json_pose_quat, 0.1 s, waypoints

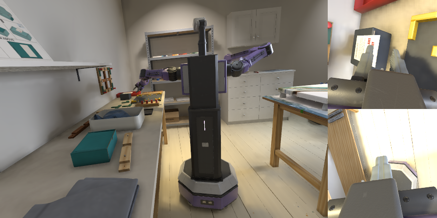R 482 -160 176, 30 35 -89, 16 -93 -32, 0. L 530 805 98, 34 78 -53, 13 -60 -79, 34. Base. Camera -1348 -16 363, 94 24 -25, 23 -97 -9
{"right": {"position": [0.482, -0.160, 0.176], "rotation": [0.174, -0.970, -0.051, -0.165], "gripper": 0.000}, "left": {"position": [0.530, 0.805, 0.098], "rotation": [0.448, -0.875, 0.021, -0.185], "gripper": 0.034}, "base": [0.000, 0.000, 0.000]}

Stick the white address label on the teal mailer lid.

{"right": {"position": [0.483, -0.161, 0.176], "rotation": [0.173, -0.970, -0.049, -0.162]}, "left": {"position": [0.523, 0.837, 0.083], "rotation": [0.444, -0.876, 0.023, -0.188]}}
